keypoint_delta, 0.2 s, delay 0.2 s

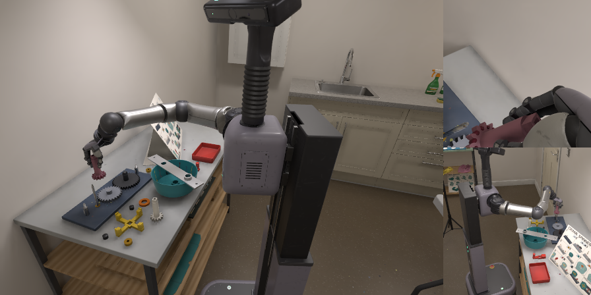R -445 491 756, 0 100 0, -95 0 32, 15, tips 14 24 104, 20 52 106, 6 51 105, -8 36 47. Base. Camera 688, 2 47 88, 100 -3 0

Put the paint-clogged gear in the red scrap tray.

R581508585485500506512500493t500515496i499491497m499495498r500499501 B500500500
